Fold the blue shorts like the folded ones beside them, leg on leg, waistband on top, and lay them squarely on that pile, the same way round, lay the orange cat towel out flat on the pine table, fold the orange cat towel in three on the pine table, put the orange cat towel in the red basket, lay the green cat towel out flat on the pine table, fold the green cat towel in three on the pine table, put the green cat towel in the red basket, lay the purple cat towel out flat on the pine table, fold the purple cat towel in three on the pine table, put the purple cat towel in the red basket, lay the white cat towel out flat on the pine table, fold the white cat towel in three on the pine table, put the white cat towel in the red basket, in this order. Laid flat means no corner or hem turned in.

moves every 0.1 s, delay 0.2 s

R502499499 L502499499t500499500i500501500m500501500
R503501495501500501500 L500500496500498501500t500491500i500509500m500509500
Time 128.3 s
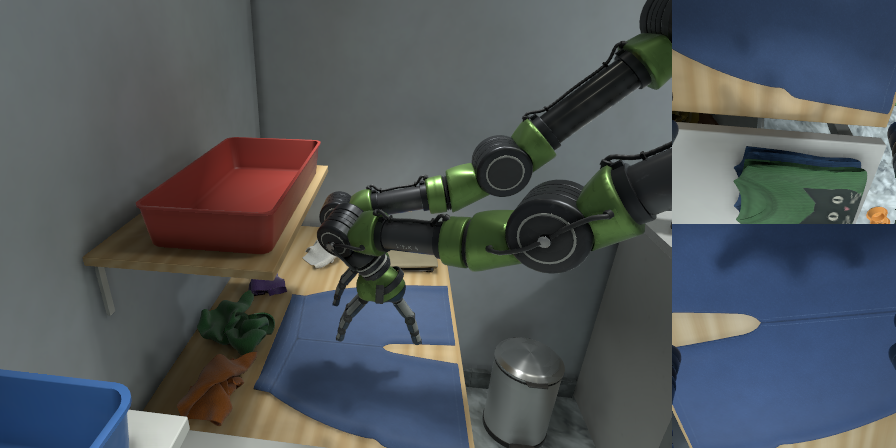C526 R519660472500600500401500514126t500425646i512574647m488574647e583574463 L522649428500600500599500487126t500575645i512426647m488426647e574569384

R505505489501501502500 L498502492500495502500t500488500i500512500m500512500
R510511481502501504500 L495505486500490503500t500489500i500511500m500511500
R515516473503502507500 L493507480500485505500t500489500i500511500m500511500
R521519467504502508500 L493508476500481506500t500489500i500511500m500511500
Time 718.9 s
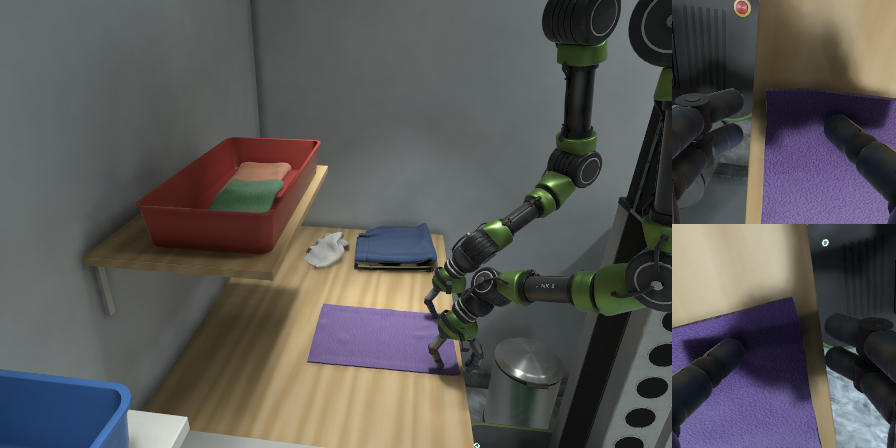C526 R579701513505600499597495475049t500467645i512533647m488533647e659599541 L574701464505600499401505510050t500534645i512467647m488467647e635600406

Rt500498501
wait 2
R503502500 L502501499
R505501499 L505501499
R510501498 L509501498
R515501498 L513501498
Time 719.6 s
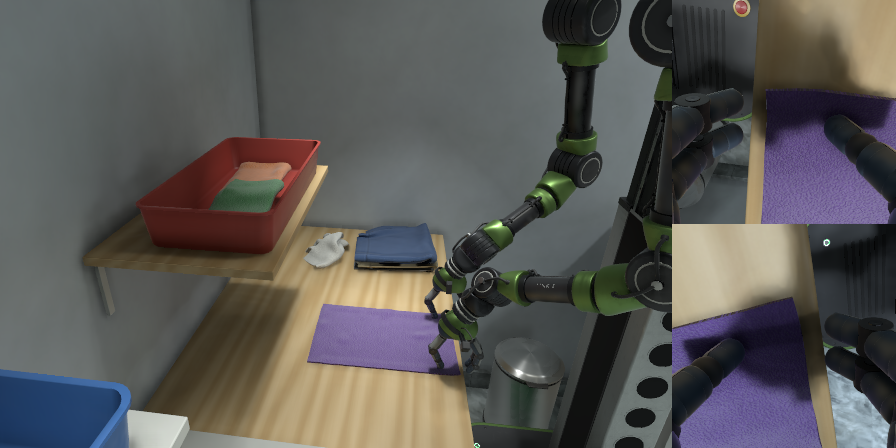C526 R579701513505600499597495475050t500466645i512533647m488533647e659599541 L574701464505600499401505510050t500534645i512467647m488467647e635600406

R519502498 L516501497
R520502498 L518501497
R520502497 L518501497t500499501
R518501498t500502500 L517501497
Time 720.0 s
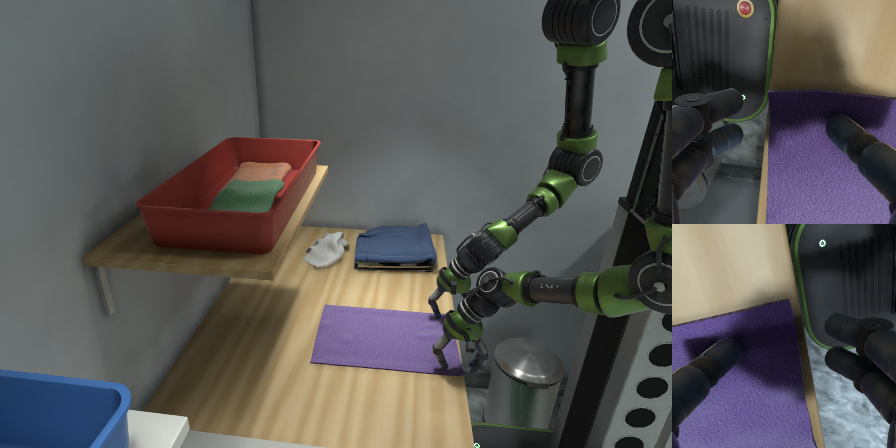C526 R583701512505600499597495475052t500464646i512533647m488533647e661598543 L577701464505600499401505510051t500535645i512467647m488467647e636600403

R516501498t500503500 L514501497
R512502499 L511502498t500498500
R508502499 L507502498
Rt500503500 Lt500497500
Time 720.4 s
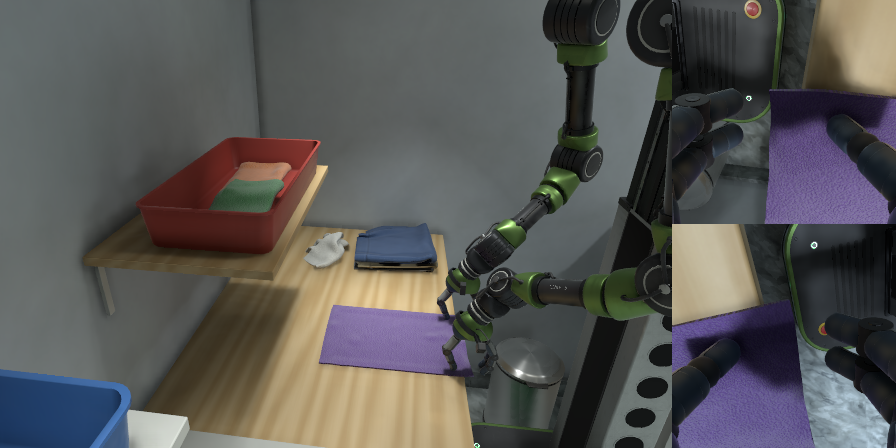C526 R589701511505600499597495475052t500464646i512533647m488533647e663597547 L582701463504600499401504510052t500536646i512467647m488467647e636599400

hold
Rt500503499 Lt500497500
Lt500498499
hold
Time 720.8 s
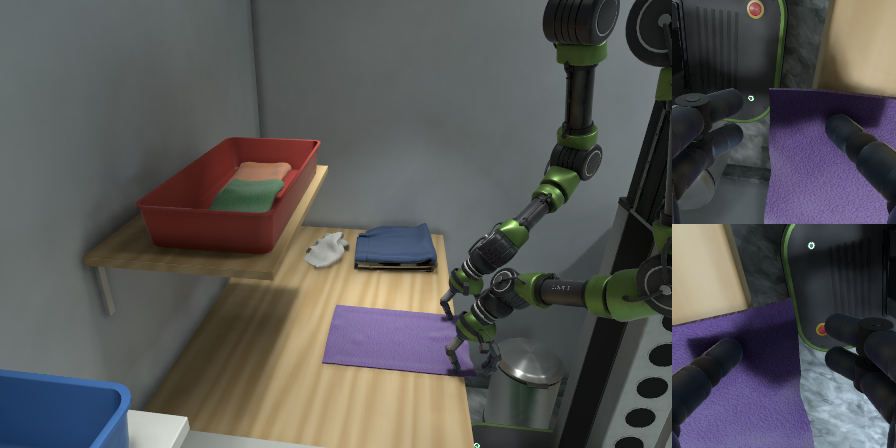C526 R590701511505600499597495476050t500465646i512533647m488533647e663597548 L584701463504600499401504510050t500535646i512467647m488467647e636599399

hold
hold
R503500501500500502500 L502500499501500502500
R503499501501500506500t500500501 L502500499501500506500
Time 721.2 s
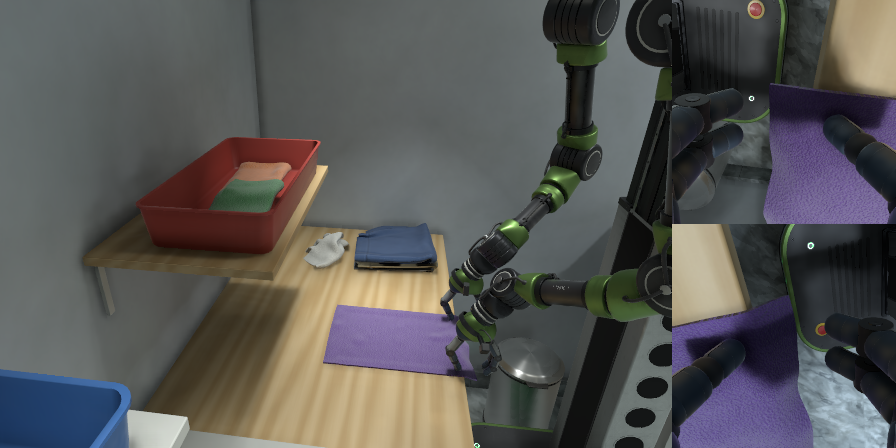C526 R590701511505600499597495476049t500467645i512533647m488533647e663597548 L584701463505600499401505510049t500533645i512467647m488467647e636599399

R504500501502500511500 L502500498502500511500
R503501500502500514500 L502501499502500514500t500500501
R503503500503500517500t500499500 L502503500503500517500t500501501
R502505500503500518500 L502505500503500518500
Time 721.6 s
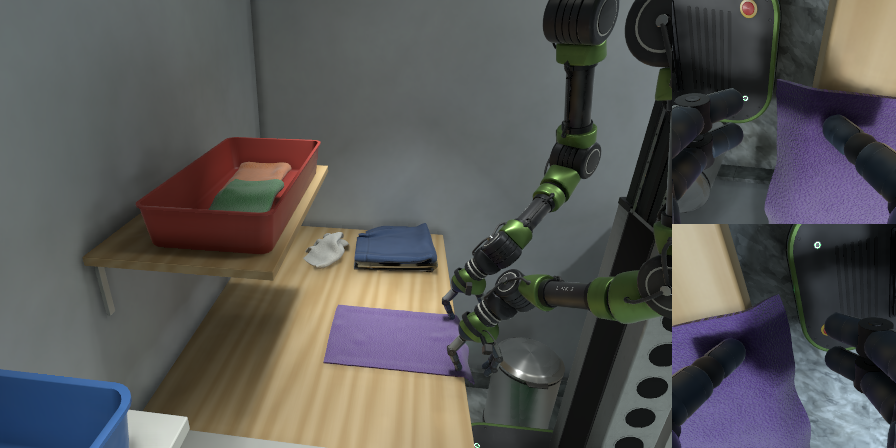C526 R591701511499600500597501475049t500467645i512533647m488533647e664596551 L584701462499600500401499510049t500533645i512467647m488467647e635598397

R501506499502499518500 L501506500503500518500t500501500
R500506499502499518500 L501506500503501518500
R500505499502500518500 L501505501503501518500
R500505499502500518500 L500505501503500518500
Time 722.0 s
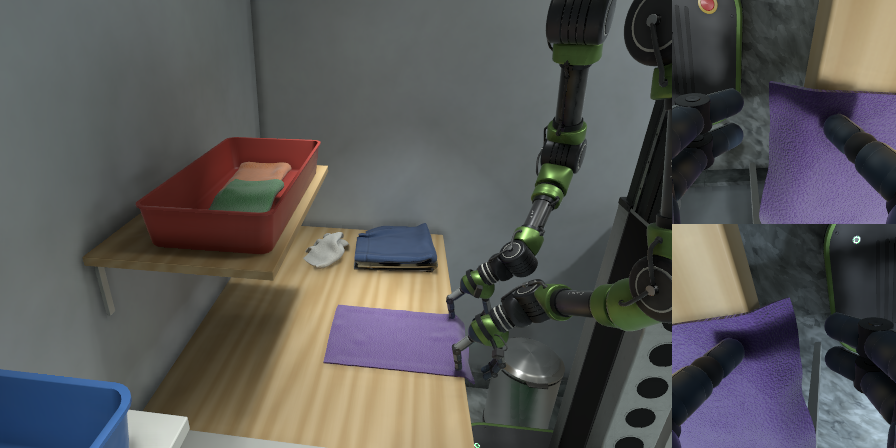C526 R591703512477597504594523476050t500466646i512533647m488533647e656596559 L584703462476597503403476510050t500534646i512467647m488467646e628598394

R499505499502500518500 L500505501503500517500
R499506500503500518500 L499506500503500517500
R498506500503500518500 L498505501503500517500
R496505500503500518500 L497505501503500518500
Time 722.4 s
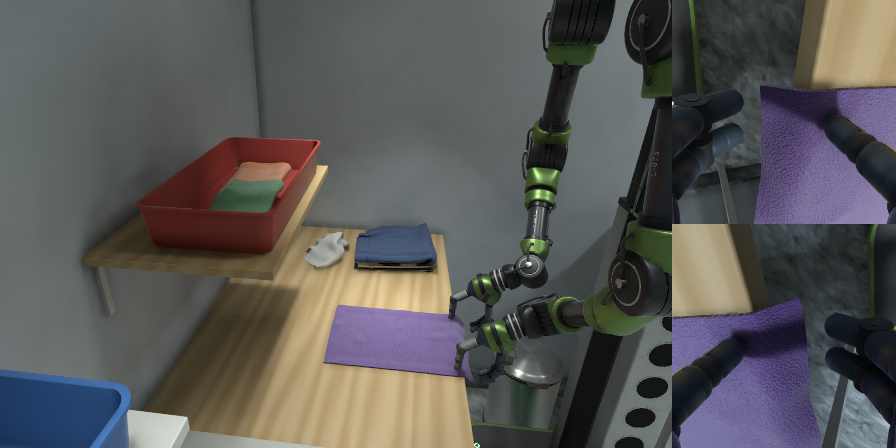C526 R591705511459591505588541477050t500466646i512533647m488533647e647597559 L584705462458591506410458509050t500534646i512467647m488467646e623599398

R495504500502500516500 L496505501502500516500
R495504500502500514500 L495504501502500514500
R496503500502500511500 L495503501501500511500
R496502500502500508500 L496502501501500509500
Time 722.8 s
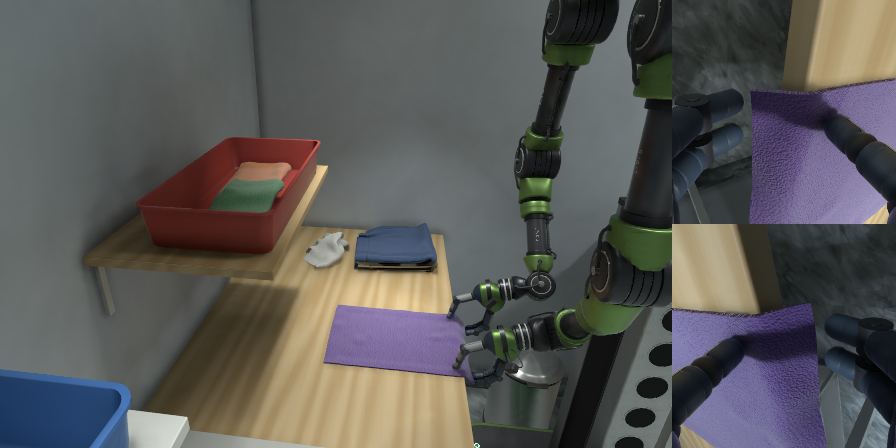C526 R589706512439579508576561479050t500466646i512533647m488533647e638601548 L582707463439579509421439507050t500534646i512467647m488467646e621602411

R498501500501500505500
hold
hold
R500500500
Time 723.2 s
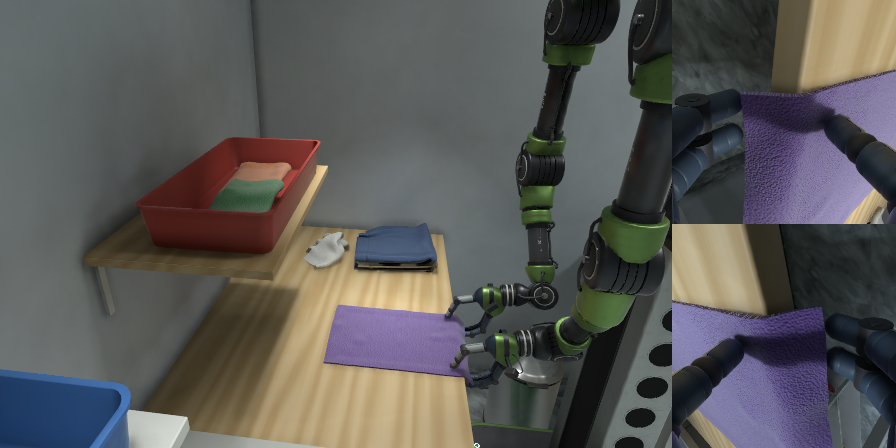C526 R587707512432573509570568480050t500466646i512533647m488533647e637602542 L580707463432572510428431507050t500534646i512467647m488467646e622602418

hold
hold
R498500500 L498499500
R496499501 L496499500
R495499501 L495499500
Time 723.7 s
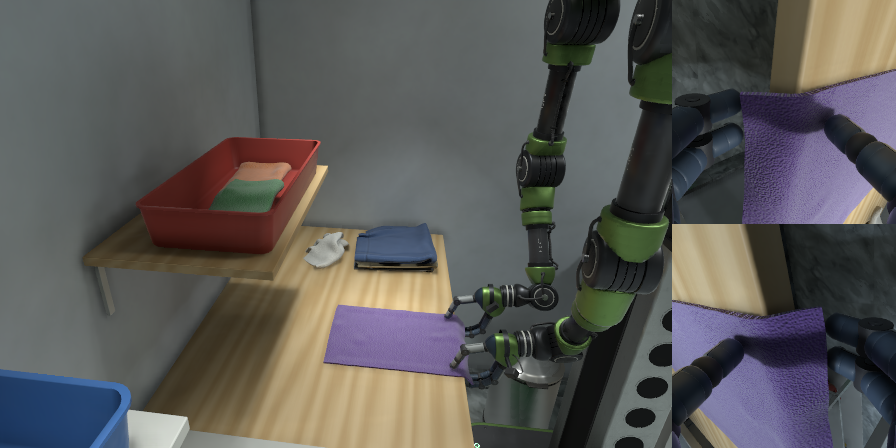C526 R587707512432572509570569480050t500466646i512533647m488533647e637602542 L580707463432572510428431507050t500534646i512467647m488467646e622602418

R495499501 L495499500
hold
hold
L500500501
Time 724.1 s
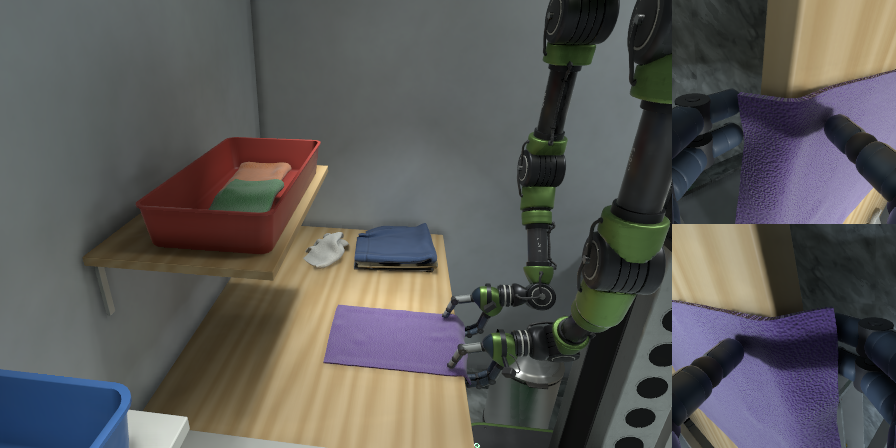C526 R585707512432572509570568480050t500466646i512533647m488533647e638602542 L578707463432573509428431507050t500534646i512467647m488467646e622602418

hold
hold
hold
R501498500t500505500i500495500m500495500 L501498499t500495500i500505500m500505500
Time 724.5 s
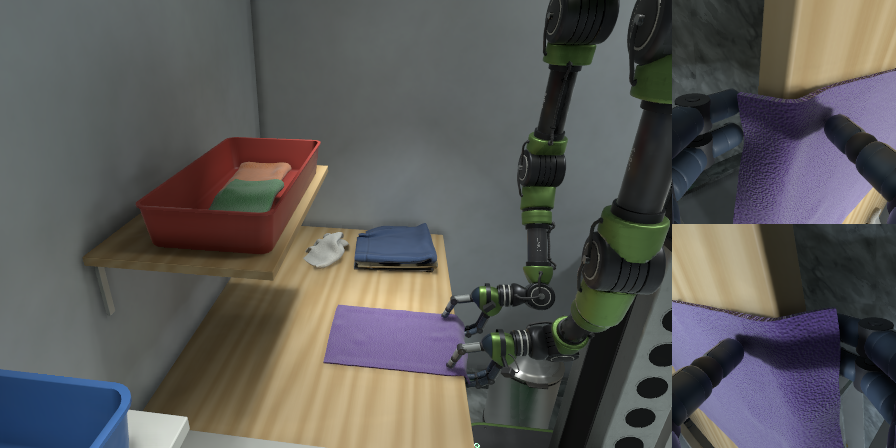C526 R585707512432572509570569480050t500466646i512533647m488533647e638602542 L578707463432572510428431507050t500534646i512467647m488467646e622602418

R501497500 L501497499
R502496500t500505500i500495500m500495500 L502496499t500495500i500505500m500505500
R503496499t500505500i500495500m500494500 L503496500t500494500i500505500m500505500
R503496499t500505500i500495500m500494500 L503496499t500494500i500505500m500505500
R503496499t500505500i500495500m500494500 L503496499t500494500i500505500m500505500
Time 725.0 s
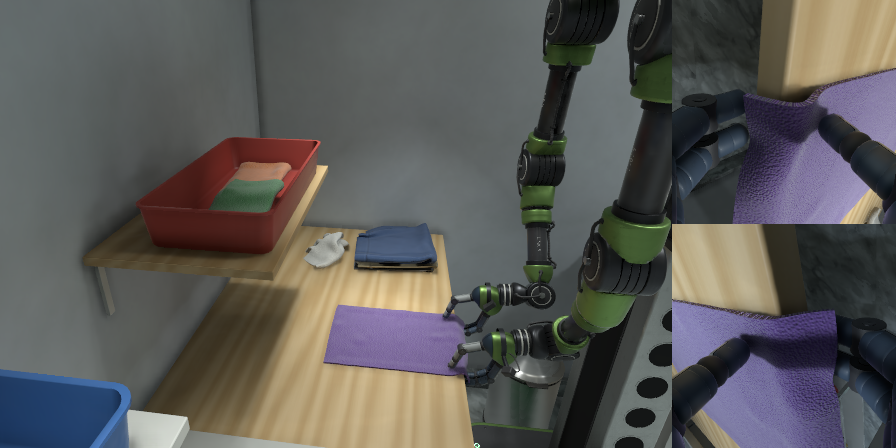C526 R585706512432572509570569480041t500470646i512529647m488529647e638601543 L579706463432573510428431507042t500530646i512471647m488471647e622602416

R503496499t500505500i500495500m500494500 L503496499t500494500i500505500m500505500
R503496500t500505500i500495500m500494500 L503496500t500494500i500505500m500505500
R504495500t500505500i500495500m500494500 L503495500t500494500i500505500m500505500
R504495499t500505500i500495500m500494500 L504495499t500494500i500505500m500505500
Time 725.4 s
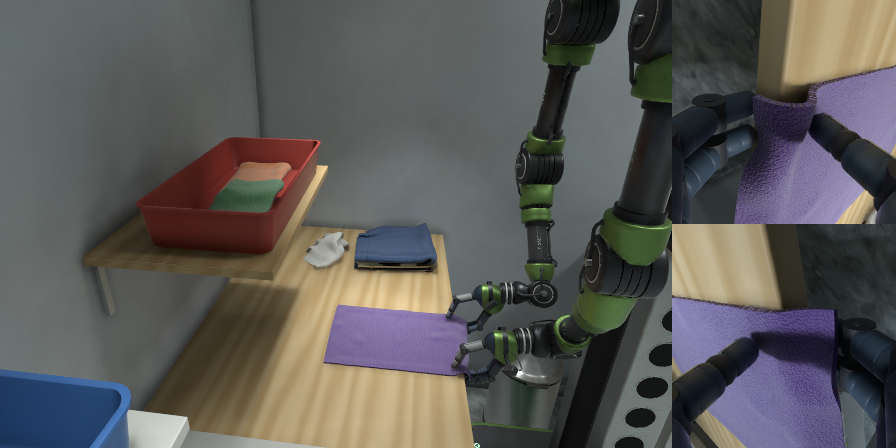C526 R586705512432572509570569480030t500476646i512523647m488522647e638601545 L579705463432572510428431507029t500523646i512477647m488477647e622602414

R504495499t500505500i500495500m500494500 L504495499t500494500i500505500m500505500
R504496499t500505500i500495500m500494500 L504496499t500494500i500505500m500505500
R504496500t500505500i500495500m500494500 L504496499t500494500i500505500m500505500
R503496500t500505500i500495500m500494500 L504496499t500494500i500506500m500505500
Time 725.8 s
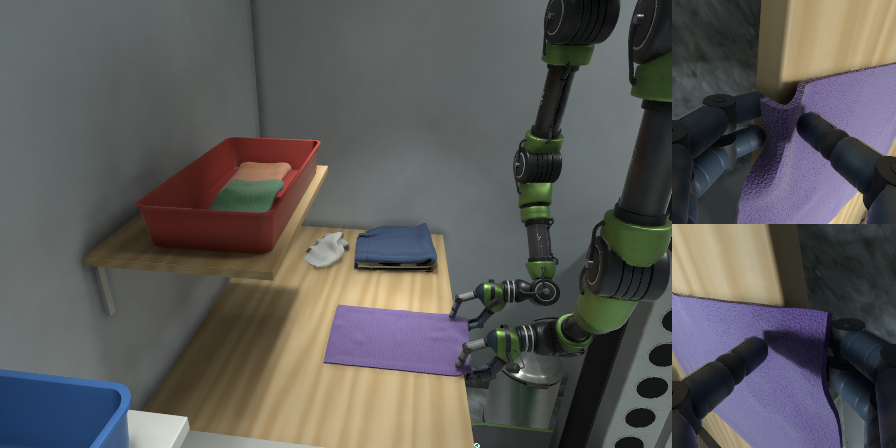C526 R587703512432572509570569480017t500482646i512518647m488516647e637601547 L581703463432573510428431507017t500516646i512482647m488482647e621602412

R503496499t500505500i500495500m500494500 L504496500t500494500i500506500m500505500
R503496499t500505500i500495500m500494500 L503496500t500494500i500506500m500505500
R503497499t500505500i500495500m500494500 L502497499t500494500i500506500m500505500
Rt500505500i500495500m500494500 Lt500493499i500507499m500506499
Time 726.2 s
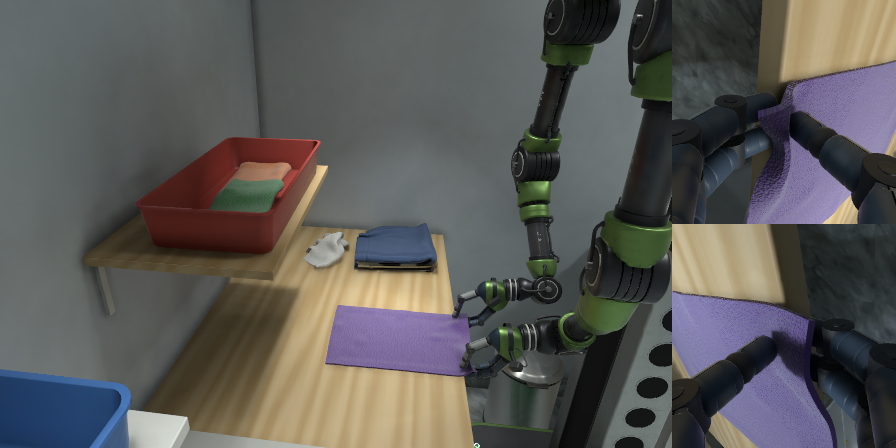C526 R589702512432572509570569480006t500488646i512512647m488509647e636600549 L582702463432573510428431507005t500509646i512488647m488487647e620602411

Rt500506500i500494500m500493499 L501499500t500497499i500508499m500507499
R501499500t500503499i500493499 L501499500i500505498m500508499
Ri500493499m500495498 Lt500494498i500506498m500504499
Rt500511496i500493497m500490496 Lt500481491i500514493m500512494
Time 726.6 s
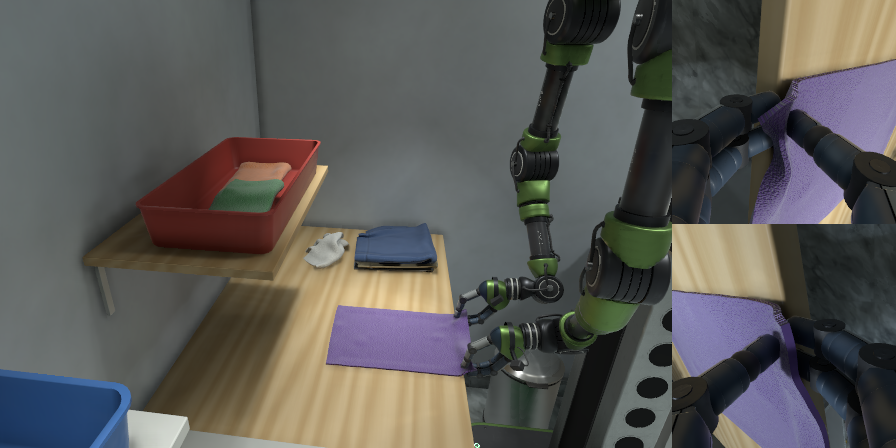C526 R589701512432572509570569480001t500490647i512508648m488506649e636600549 L582701463432572510428431507002t500508648i512490649m488489648e620602410

Rt500523488i500485492m500481490 Lt500470482i500523488m500521488
Rt500534479i500477486m500473484 Lt500463474i500530482m500528483
Rt500536475i500474484m500469481 Lt500464475i500530483m500527485
Rm500470482
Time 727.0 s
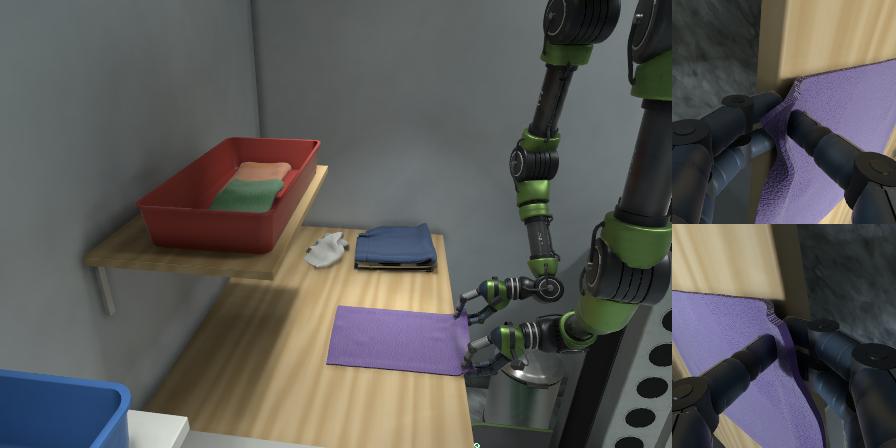C526 R589701512432572509570569480000t500490647i512505647m488506649e636600549 L582701463432572510428431507000t500508647i512490648m488491647e620602410

hold
Rt500535477i500476486
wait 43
R499495500500500497500 L499495500500500497500
R496489500499501493500 L496489500499500493500
R491481502499501488500 L491481500498500488500
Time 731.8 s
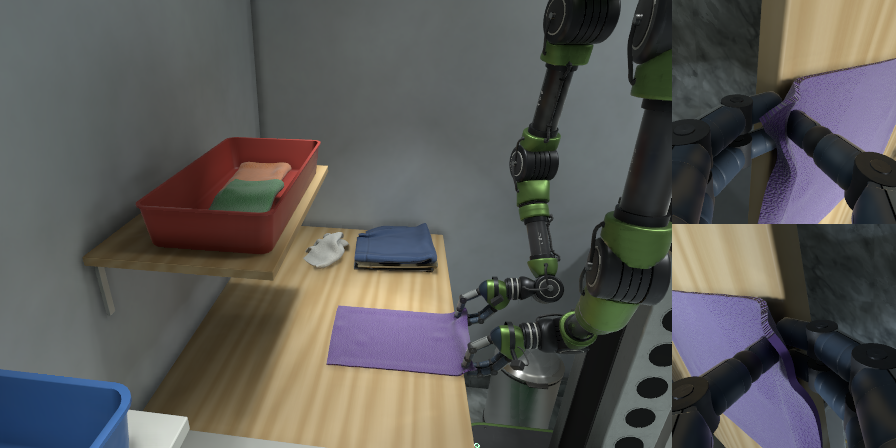C526 R589701512432573509570568480000t500491646i512504646m488505648e636600549 L582701463432573510428431507000t500507647i512490648m488491647e620602410

R487475502498501484500 L487475501497500484500
R483472503497500482500 L483472502497500482500
R481472503497500481500 L481472502497500481500
R478473504497499481500t500534477 L479474502498500481500
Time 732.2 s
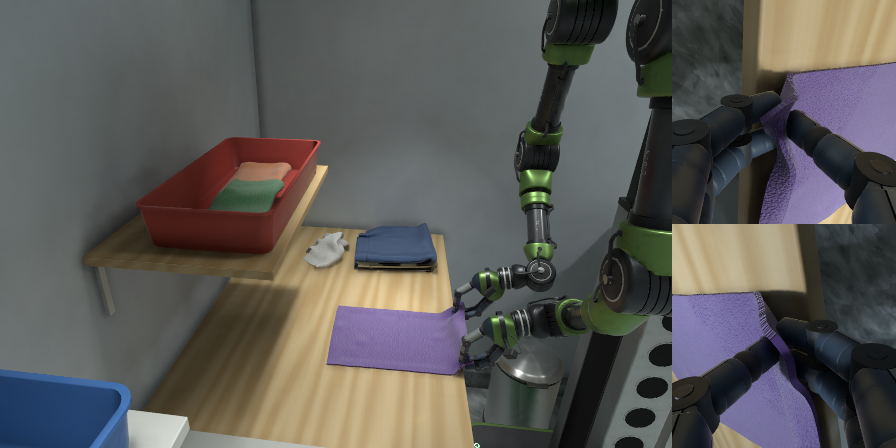C526 R586695512444582509579557478000t500491646i512504646m488505648e642598559 L579695463444582507418443508000t500507647i512490648m488491647e620600398

R476475504497499481500 L476476502498500481500
R473479504497499481500 L474480503498500480500
R471483504496500481500 L473484503497500480500
R471488504496500481500 L472489504497500480500
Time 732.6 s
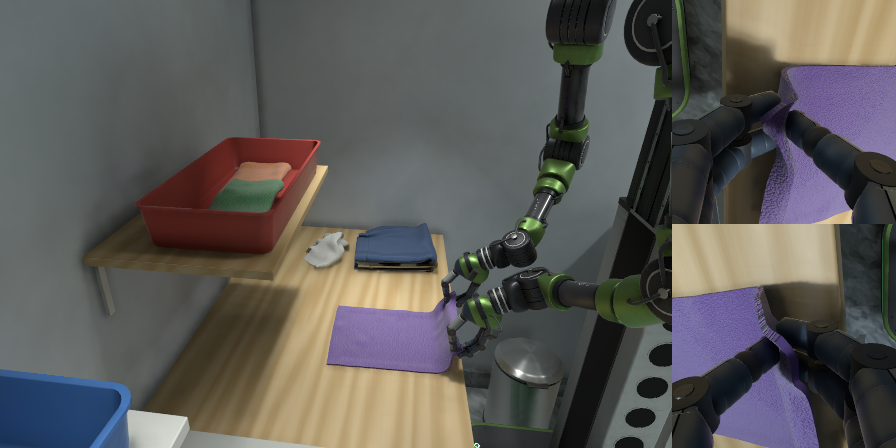C526 R579686513468595506592532477000t500492646i512504646m488505648e665594557 L572686464468595504406468510000t500507646i512490648m488491647e635597391

R471493504496500481500 L472493504497500481500
R472496504497500480500 L472496504498500481500
R472498504497499480500 L473497503498500480500
R473498503497499479500 L474498503497500480500
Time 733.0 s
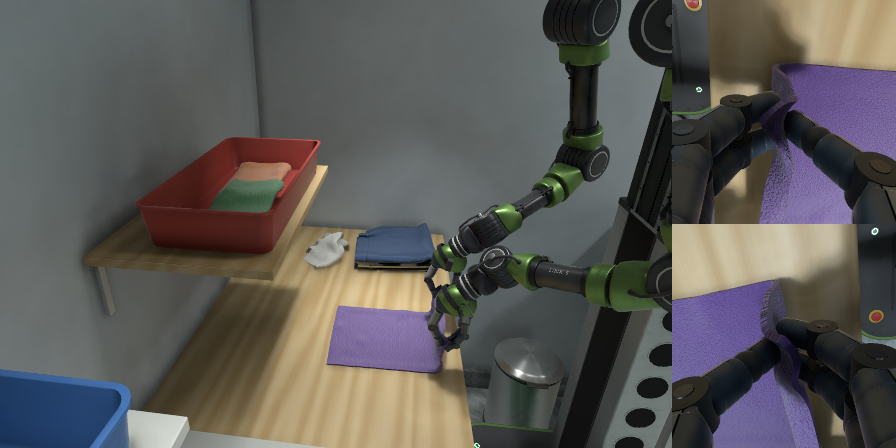C526 R569684514491600501596510475000t500492646i512504646m488504648e664598542 L563684465491600501401491510000t500506646i512490648m488491647e639599403

R473499503497499479500 L474499503497501480500
R473502503497499479500 L474502504497501479500
R473506504497500480500 L473506504497501479500t500466477
R473511504497500481500 L473511504497500480500
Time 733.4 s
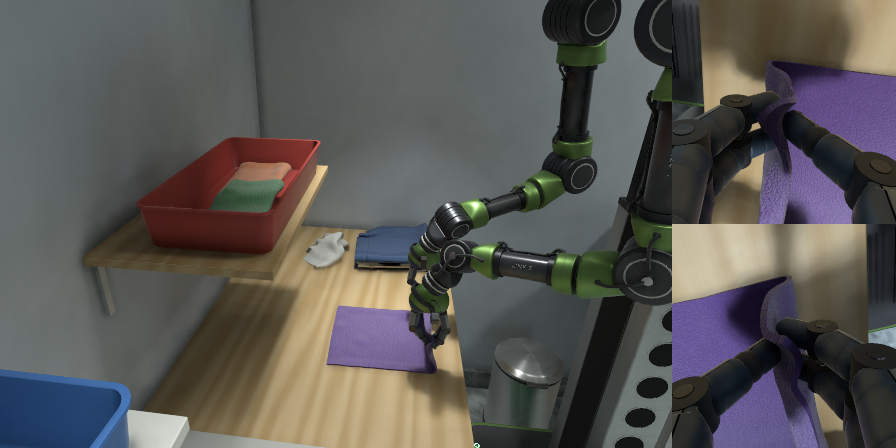C526 R562684515512599498596488476000t500492646i512504646m488504648e654601535 L556684466512599499401512510000t500506646i512490648m488491647e633601413

R473516504497500481500 L474516503497500482500
R474519503498500482500 L475519503497500483500
R475521503498500483500 L477521503497500484500
R478520502498500486500 L479520502498500486500
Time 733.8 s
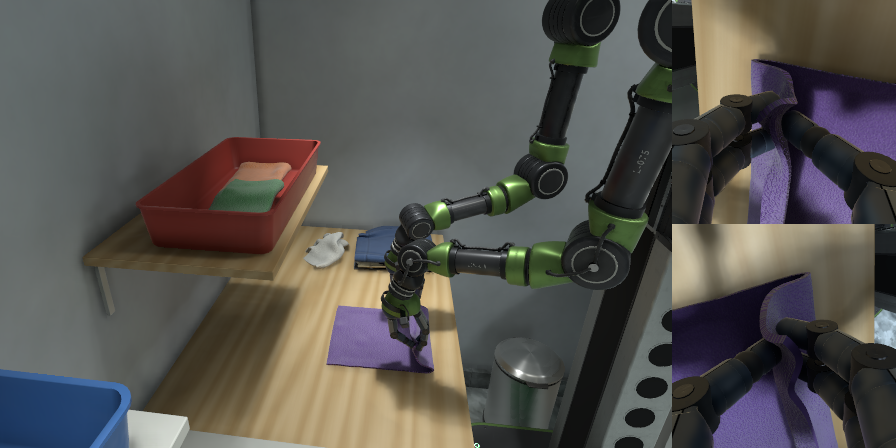C526 R553688516535594495591465477000t500493646i512504646m488504648e633602529 L547688468535594495407535510000t500505646i512490648m488491647e616602425

R482518502498500489500 L483518502498500488500
R487515502499500492500 L488514501499500491500
R492511501499500494500 L492510500499500494500
R496506501 L496506500
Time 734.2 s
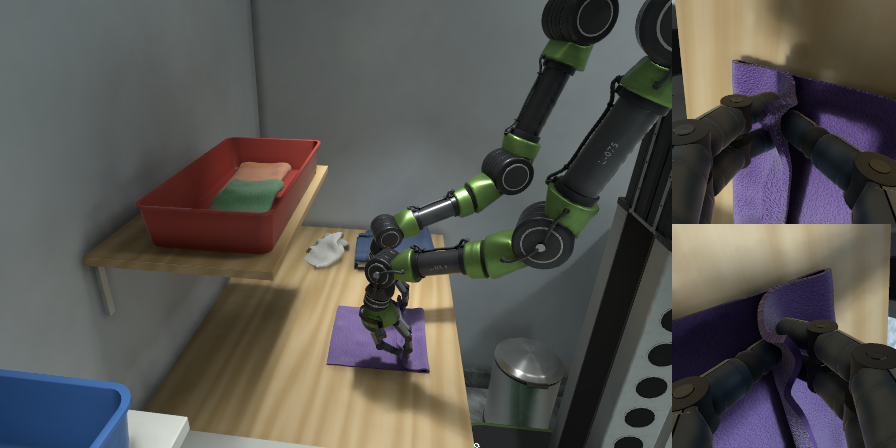C526 R545695517550586493583450478000t500493645i512504646m488504648e610598527 L540695468550586493414551509000t500505646i512490648m488491647e597597435

hold
L501500500500500500500
hold
hold
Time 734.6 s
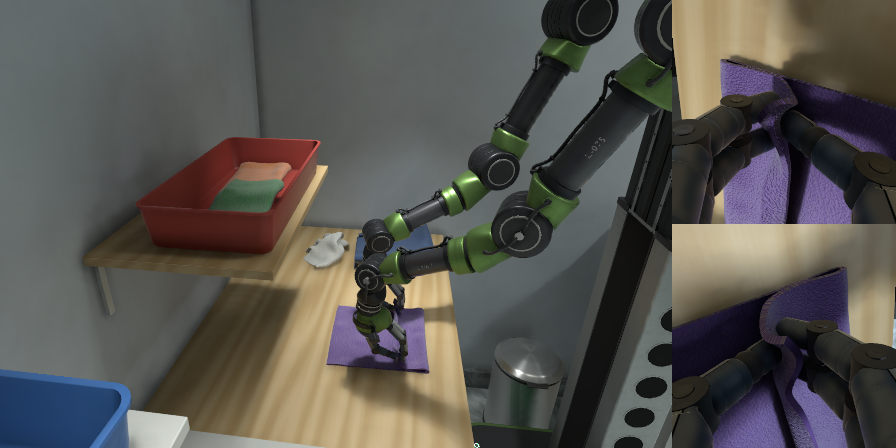C526 R544697517554584492581446478000t500493645i512504646m488504648e601595526 L538697469554584493416554508000t500505646i512490648m488491647e588594438

hold
hold
hold
L501499498
hold
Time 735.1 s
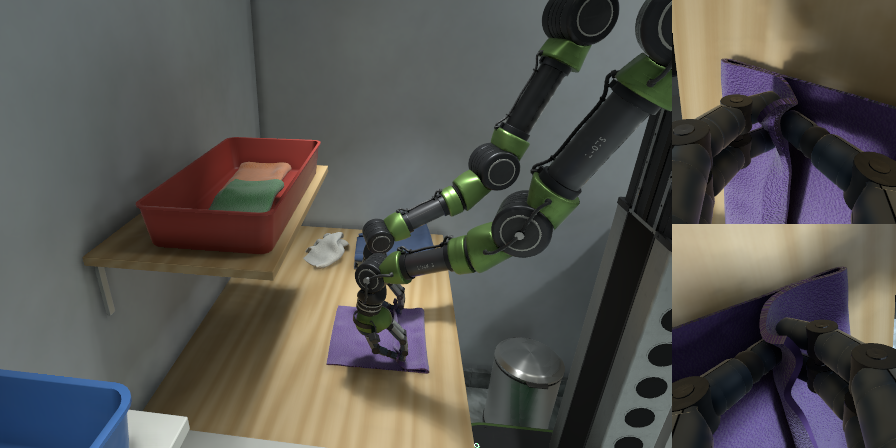C526 R543697517554584492581446478000t500493645i512504646m488504648e601595526 L538697469554584493416554508000t500505646i512490648m488491647e588594439

hold
hold
R500499499 L500499501
R499499498 L500499502
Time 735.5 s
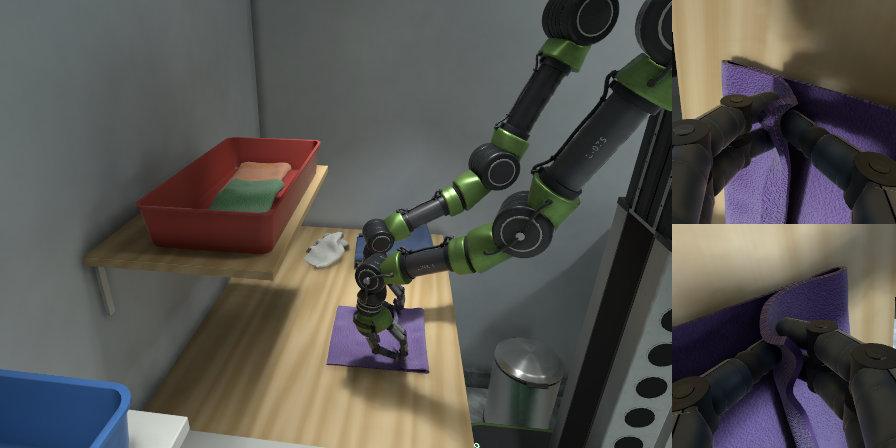C526 R544697517553584492581446478000t500493645i512504646m488504648e601595526 L538697468554584493416554508000t500505646i512490648m488491647e588594438

R498499498 L499499503
hold
hold
hold
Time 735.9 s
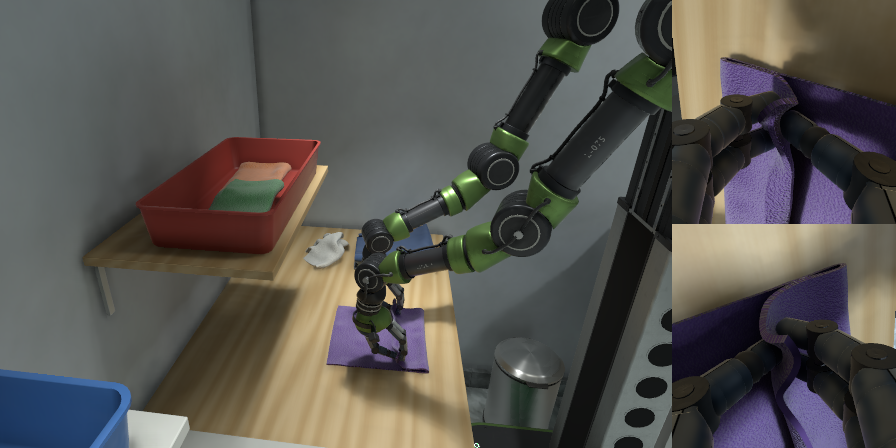C526 R543697516554584492581446478000t500493645i512504646m488504648e600595526 L538697469554584493416554508000t500505646i512490648m488491647e587593439

hold
Rt500529481i500480488m500475485 L500499500t500471481i500527485m500524487
R500499500t500513492i500494495m500492493 Lt500488492i500512493m500510494
R499499500t500492499i500512500m500511498 L499499500t500510498i500495497m500494498
Rt500484500i500517501m500518499 Lt500518500i500488498m500488499
R499499500t500481501i500518501m500519500 L500499500t500520501i500487499m500487500
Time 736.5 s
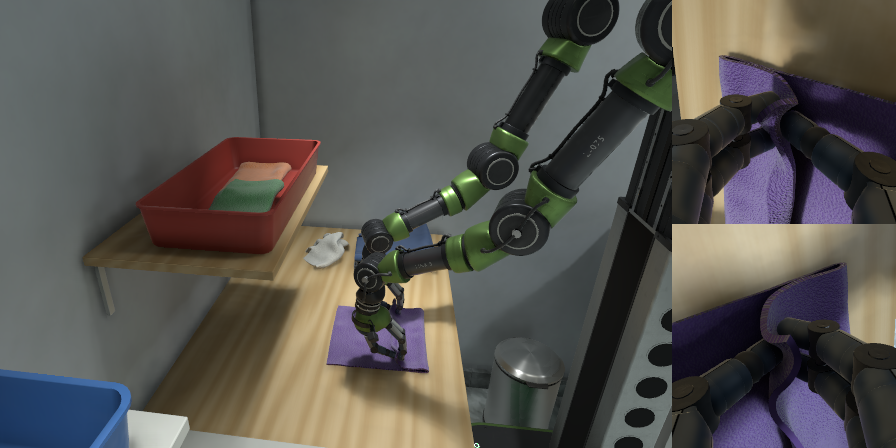C526 R543697516554584492581446478000t500493645i512505646m488505647e600594526 L537697469554584493416554508000t500506645i512489648m488490647e587593439

Rt500487501i500512501m500513501 L500498499t500514501i500490501
Rt500496500i500504500m500504500 L500498500t500504501i500496501m500496501
R499498500 Lt500499500
Rm500499500 L500499500
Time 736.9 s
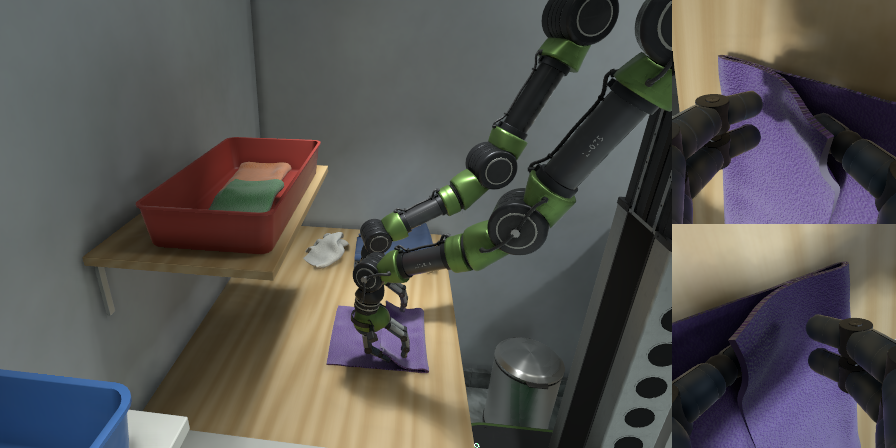C526 R542697516554584492581446478030t500475645i512523646m488523646e599594526 L537697469554584493416554508030t500525645i512478646m488478646e586593439

Rt500501500 L499499500i500501500m500501500
R500499500
hold
hold
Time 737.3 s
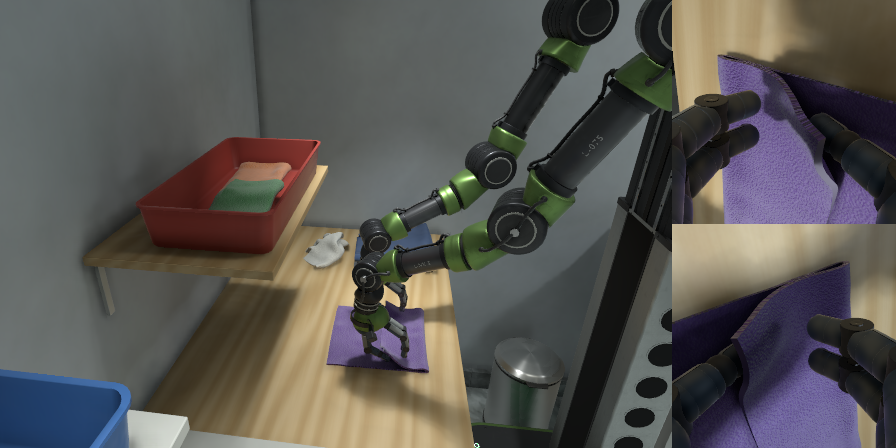C526 R542697517554584492581446478029t500476645i512522646m488522646e599594526 L536697469554584493416554508029t500523645i512478647m488478647e586593439

hold
R497498500 L497498500500500501500
R492498501501500502500 L492497501500500502500
R484496502501500504500 L484496502500500504500
R481495503502500507500 L480494503501500507500
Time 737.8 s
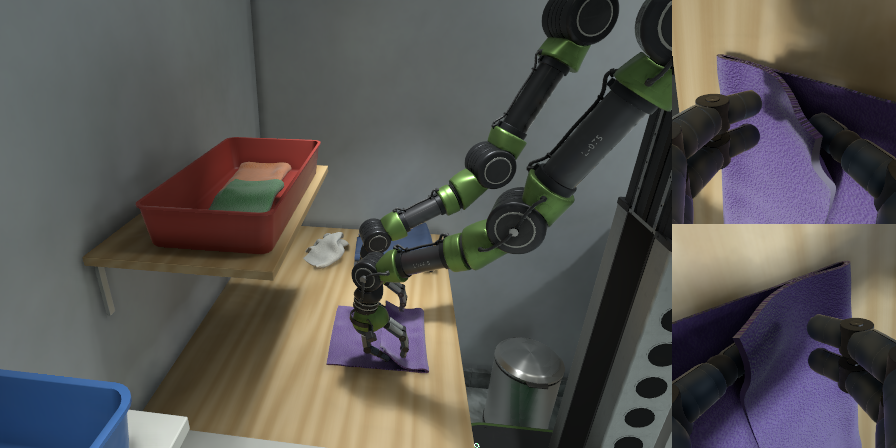C526 R541697517554584492581446478029t500477645i512522646m488522646e598594526 L536697469553584493416554508028t500523645i512478647m488478647e586592440

R483490503502500511500 L482491503502500511500
R489486502502500514500 L489487501502500514500
R501481501502500515500 L499481500502500515500
R510478500502500514500 L507478499502500514500
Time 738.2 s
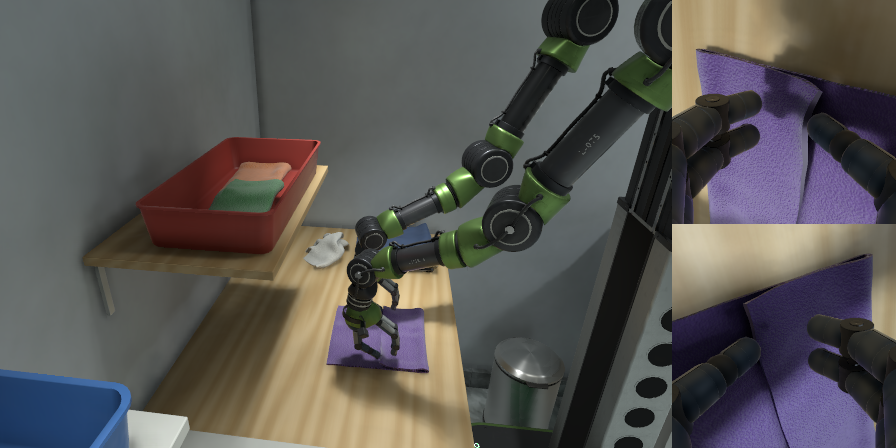C526 R535695517547588494585452477029t500477645i512522646m488522646e597593525 L530695470547588493413548509028t500523645i512478647m488478647e585592440

R518480500502500514500 L514480497502500514500
R522484499502500514500 L517485496502500514500
R526491498503500514500 L521491496502500514500
R528496497502500513500 L525496496502500514500
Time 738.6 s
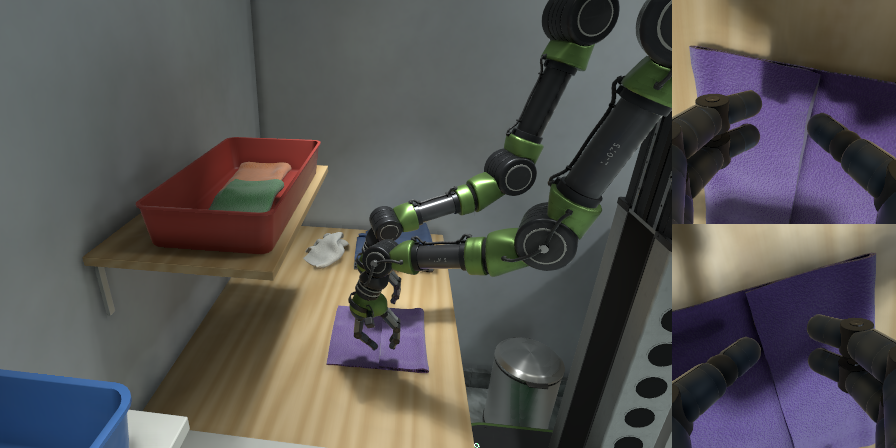C526 R536689518532595496592468476029t500477645i512522646m488522646e615599527 L530689470532595495406532510028t500523645i512478647m488478647e600599433

R529499497502500512500 L528499495502500512500
R529501496501500511500 L529501495502500511500
R529502496502500510500 L528502495502500510500
R528504496501500509500 L528504495502500509500
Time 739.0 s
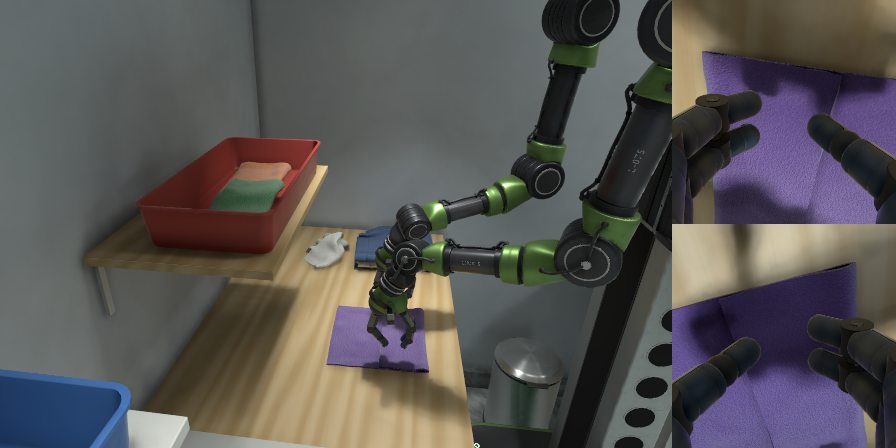C526 R544687517516599498596484476029t500477645i512522646m488522646e633602529 L537687469516599497402516510028t500523645i512478647m488478647e615602425

R525504496501500508500 L526504496501500507500
R522504497501500506500 L523504496501500506500
R517504498501500505500 L518504498501500505500
R513503498 L514503498
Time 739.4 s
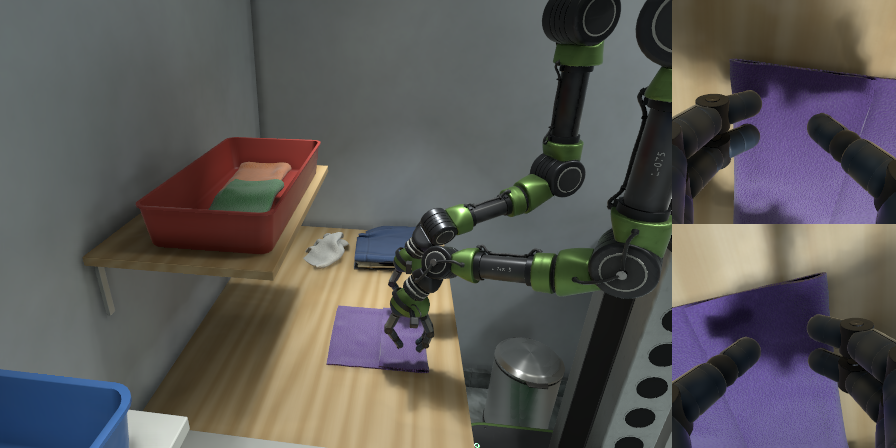C526 R553688516505600500597495476029t500477645i512522646m488522646e646602532 L546688467505600499401505510028t500523645i512478647m488478647e626602418

L508502499
L504500499500500501500
hold
hold
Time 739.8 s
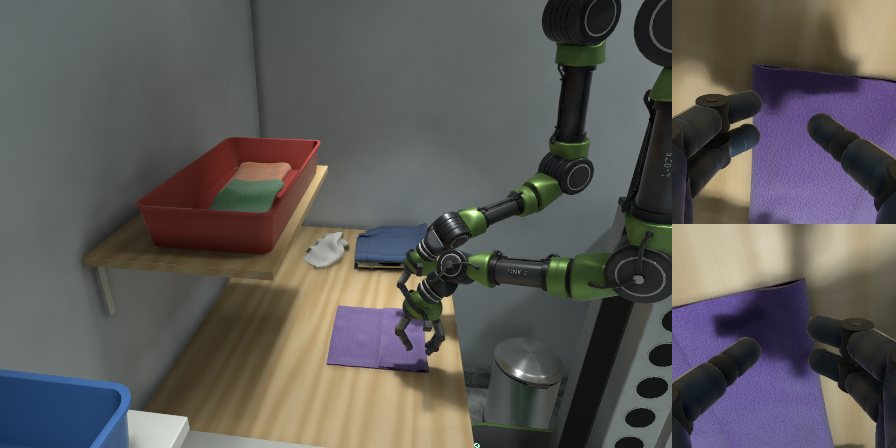C526 R558689515501600500597499475029t500477645i512522646m488522646e651601534 L551689467501600500401501510028t500523645i512478647m488478647e631602414

hold
R502501500t500495500i500505500m500505500 L502502500t500504500i500496500m500496500
R503504499t500489500i500511500m500511500 L504504501500500499500t500511500i500489500m500489500
R504507499i500510500 L505507501
